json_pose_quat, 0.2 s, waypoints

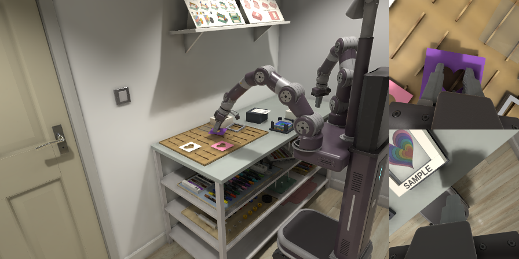R 270 -372 914, 9 -5 -99, -48 -88 0, 0. L 611 242 859, 38 20 -90, 45 -89 0, 33. Base. Camera -434 1260 1445, 72 -58 -37, -65 -75 -8
{"right": {"position": [0.270, -0.372, 0.914], "rotation": [0.011, 0.967, -0.248, 0.051], "gripper": 0.000}, "left": {"position": [0.611, 0.242, 0.859], "rotation": [0.053, -0.949, -0.224, -0.214], "gripper": 0.033}, "base": [0.000, 0.000, 0.000]}

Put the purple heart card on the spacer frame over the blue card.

{"left": {"position": [0.578, 0.196, 0.864], "rotation": [0.044, -0.956, -0.200, -0.210], "gripper": 0.035}}
